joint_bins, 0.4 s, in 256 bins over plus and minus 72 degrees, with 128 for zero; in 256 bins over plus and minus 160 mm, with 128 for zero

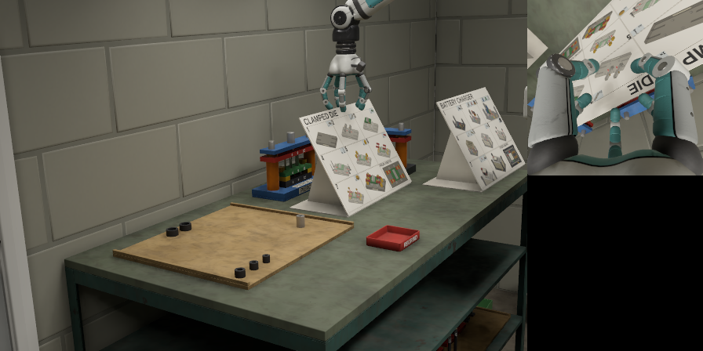R joints -5 45 74 0 61 4, 712 53 276, 0 0 -100, 100 0 0, 80, tips 0 -48 147, 45 -15 147, 28 39 147, -28 39 147, -45 -15 147. Torso joints 863. Base. Camera -246 1784 544, 58 -78 -23, -81 -58 -4

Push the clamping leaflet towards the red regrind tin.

128 128 129 128 127 128 129 128 128 128 128 128 128 128 128 128 128 128 128 128 128 128 128 128 128 128
